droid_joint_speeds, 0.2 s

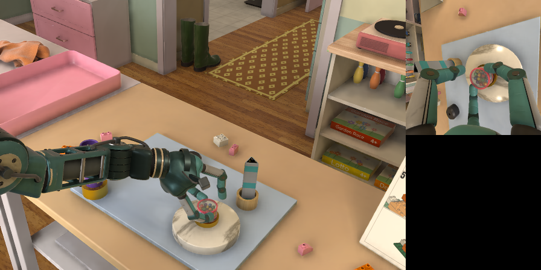R joints 21 9 57 -100 -39 -68, 455 -282 854, 31 -53 -79, -40 68 -61, 44, tips 0 -26 150, 28 16 152, -28 16 152. Torso joints 819. Camera -255 -464 1519, 80 23 -56, 30 -95 3

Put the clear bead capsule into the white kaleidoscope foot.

[0.00, 0.07, -0.21, -0.18, -0.03, 0.23, 0.80, 0.000, 0.000, 0.000, 0.000, 0.000, 0.000, 0.000, 0.000, 0.000, 0.000]
